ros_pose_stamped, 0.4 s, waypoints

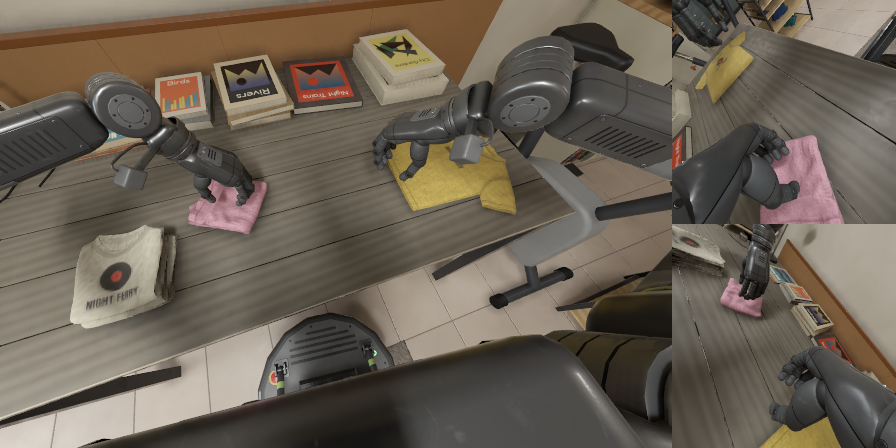R 440 -200 901, 0 0 -100, 74 67 0, 34, tips 15 23 125, 21 71 126, 4 71 125, -13 71 121, -27 74 110. L 487 150 817, 2 26 -97, 7 96 26, 40, tips 15 -20 124, 21 -74 125, 4 -75 125, -13 -75 121, -28 -77 109. Base. Head -12 52. Camera 174 -16 1242, 44 -13 -89, -20 -98 4
right_pose: {position: {x: 0.4396, y: -0.2004, z: 0.9008}, orientation: {x: -0.404, y: -0.915, z: -0.001, w: 0.001}}
right_gripper: {position: 0.0335}
right_thumb: {thumb_x: 0.0153, thumb_y: 0.0227, thumb_z: 0.1246}
right_index: {index_x: 0.0209, index_y: 0.0713, index_z: 0.1255}
right_middle: {middle_x: 0.0043, middle_y: 0.0712, middle_z: 0.1250}
right_ring: {ring_x: -0.0127, ring_y: 0.0712, ring_z: 0.1213}
right_little: {little_x: -0.0275, little_y: 0.0738, little_z: 0.1096}
left_pose: {position: {x: 0.4872, y: 0.1500, z: 0.8169}, orientation: {x: 0.037, y: 0.991, z: 0.130, w: 0.005}}
left_gripper: {position: 0.0395}
left_thumb: {thumb_x: 0.0153, thumb_y: -0.0197, thumb_z: 0.1244}
left_index: {index_x: 0.0209, index_y: -0.0738, index_z: 0.1253}
left_middle: {middle_x: 0.0041, middle_y: -0.0746, middle_z: 0.1250}
left_ring: {ring_x: -0.0125, ring_y: -0.0752, ring_z: 0.1213}
left_little: {little_x: -0.0277, little_y: -0.0765, little_z: 0.1092}
base: {forward: 0.0000, left: 0.0000, turn_left: 0.000}
head: {pan: -0.208, tilt: 0.914}

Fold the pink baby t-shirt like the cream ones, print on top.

right_pose: {position: {x: 0.4395, y: -0.2005, z: 0.9009}, orientation: {x: -0.404, y: -0.915, z: -0.001, w: 0.001}}
right_gripper: {position: 0.0342}
right_thumb: {thumb_x: 0.0152, thumb_y: 0.0228, thumb_z: 0.1246}
right_index: {index_x: 0.0209, index_y: 0.0718, index_z: 0.1257}
right_middle: {middle_x: 0.0041, middle_y: 0.0719, middle_z: 0.1254}
right_ring: {ring_x: -0.0124, ring_y: 0.0709, ring_z: 0.1212}
right_little: {little_x: -0.0274, little_y: 0.0738, little_z: 0.1097}
left_pose: {position: {x: 0.4935, y: 0.1120, z: 0.8041}, orientation: {x: 0.163, y: 0.978, z: 0.128, w: 0.023}}
left_gripper: {position: 0.0398}
left_thumb: {thumb_x: 0.0154, thumb_y: -0.0197, thumb_z: 0.1244}
left_index: {index_x: 0.0209, index_y: -0.0746, index_z: 0.1252}
left_little: {little_x: -0.0277, little_y: -0.0767, little_z: 0.1091}
base: {forward: 0.0002, left: 0.0001, turn_left: 0.000}
